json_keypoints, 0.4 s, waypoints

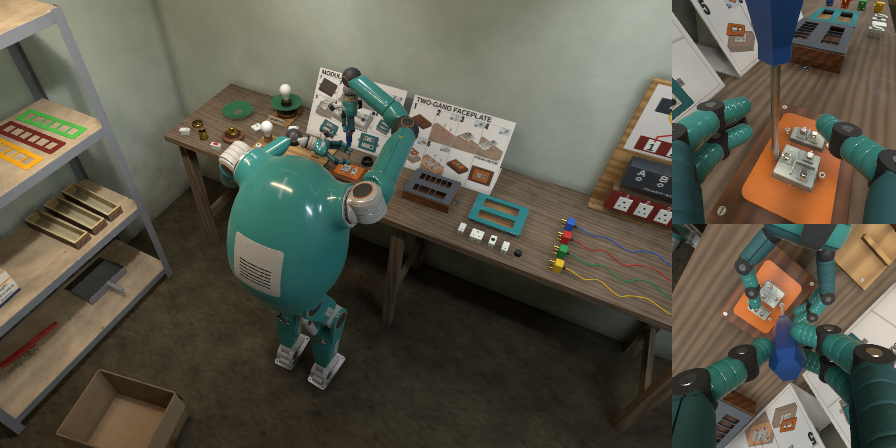R 494 68 1043, 1 4 -100, 73 68 3, 14, tips 0 -17 145, 12 13 146, -12 16 146. L 491 67 915, 37 -87 -33, -92 -39 -1, 49, tips 0 34 145, 12 -33 146, -12 -32 146. Base. Camera -874 -666 2171, 59 34 -73, 50 -87 0
{"right": {"points": [493.3, 63.3, 1162.9, 481.9, 56.3, 1042.4, 506.9, 79.5, 1043.5], "thumb": [0.0, -16.6, 144.8], "index": [11.5, 13.1, 146.2], "middle": [-11.5, 16.0, 145.8]}, "left": {"points": [446.0, 171.3, 955.1, 458.8, 53.8, 914.8, 522.4, 80.9, 915.3], "thumb": [0.0, 33.7, 145.3], "index": [11.5, -32.8, 146.3], "middle": [-11.5, -32.4, 146.0]}, "base": [0.0, 0.0, 0.000]}

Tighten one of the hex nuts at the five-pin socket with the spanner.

{"right": {"points": [496.1, 61.5, 1162.4, 493.9, 54.3, 1042.2, 492.3, 74.5, 1042.7], "thumb": [0.0, -6.3, 140.7], "index": [11.5, 7.5, 144.3], "middle": [-11.5, 4.0, 141.3]}, "left": {"points": [446.3, 171.4, 954.8, 459.1, 53.9, 914.4, 522.7, 81.0, 915.0], "thumb": [0.0, 33.8, 145.3], "index": [11.5, -32.4, 146.3], "middle": [-11.5, -32.5, 145.9]}, "base": [-0.1, -0.2, 0.000]}
